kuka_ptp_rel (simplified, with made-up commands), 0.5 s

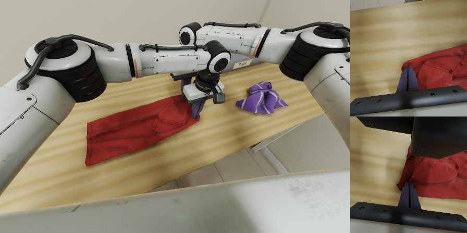R joints 92 18 -99 67 99 -84 -148, 550 -104 16, -6 2 -100, -26 96 4, 2. L joints 93 -15 -99 64 94 -85 93, 436 -130 16, 4 5 -100, -26 97 4, 2. Torso joints 273. Base. Head -7 54. Camera 141 -8 432, 58 -7 -81, -12 -99 0

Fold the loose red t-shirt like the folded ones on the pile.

R: PTP_REL {A1 1.82, A2 -1.18, A3 0.85, A4 -0.57, A5 0.45, A6 -2.71, A7 0.76}
R: GRIP(0.0)
L: PTP_REL {A1 2.17, A2 2.50, A3 1.83, A4 4.68, A5 0.11, A6 -0.64, A7 2.14}
L: GRIP(0.0)
